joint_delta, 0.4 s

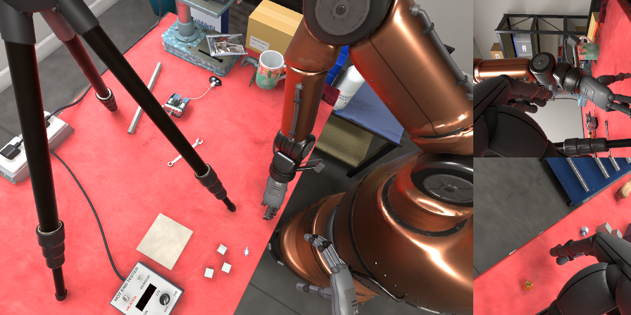R joints 96 34 12 140 -73 -24 -28, 137 -391 791, -10 -1 -100, 98 18 -10, 81, tips 13 -10 103, 19 87 105, 5 86 105, -9 34 55. L joints 9 104 74 91 -44 51 -107, 267 -288 955, -14 -71 -69, 89 22 -41, 81, tips 13 10 103, 18 -89 104, 3 -89 105, -11 -90 102. Torso joints 134. Camera 358 -435 1466, -38 -15 -91, -49 87 6

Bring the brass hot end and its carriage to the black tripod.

R510487501506490496511490t500513501i500492500m500493500r500500500 L500500500501500500500500
